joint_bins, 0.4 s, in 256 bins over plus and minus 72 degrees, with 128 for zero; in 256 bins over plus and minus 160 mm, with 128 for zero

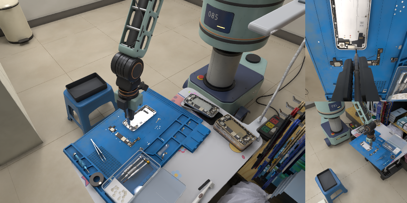R joints -1 84 9 62 -16 30 -5, 703 77 479, 10 3 -99, -34 94 0, 10. Torso joints 19. Camera 945 521 1083, -44 -55 -71, -77 63 -1

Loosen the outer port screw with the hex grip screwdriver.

136 132 142 123 115 136 83 0 128
